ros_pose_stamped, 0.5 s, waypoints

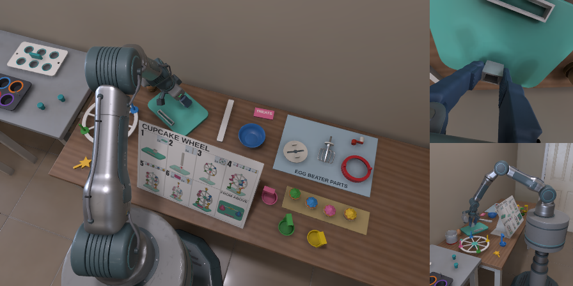R 669 152 42, 29 -12 -95, 40 92 0, 34. Base. Camera 41 -287 1161, 39 19 -90, 37 -93 -3
pose: {position: {x: 0.6693, y: 0.1515, z: 0.0417}, orientation: {x: 0.201, y: 0.967, z: -0.032, w: 0.154}}
gripper: {position: 0.0342}
base: {forward: 0.0000, left: 0.0000, turn_left: 0.000}

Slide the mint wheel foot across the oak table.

pose: {position: {x: 0.6690, y: 0.1518, z: 0.0416}, orientation: {x: 0.206, y: 0.966, z: -0.029, w: 0.156}}
gripper: {position: 0.0523}
base: {forward: 0.0001, left: 0.0001, turn_left: 0.000}
